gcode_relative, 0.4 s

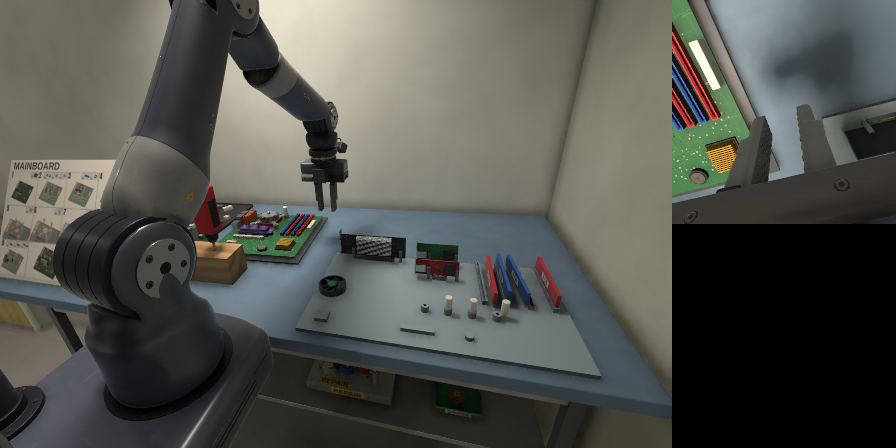R 563 -77 113, 1 1 -100, -1 -100 -1, 24. Base. Camera -183 -334 424, 86 28 -42, 27 -96 -7

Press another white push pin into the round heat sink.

G91 G1 X-49.9 Y-82.9 Z0.2 A0.0 B-0.1 C-6.9 S24.3
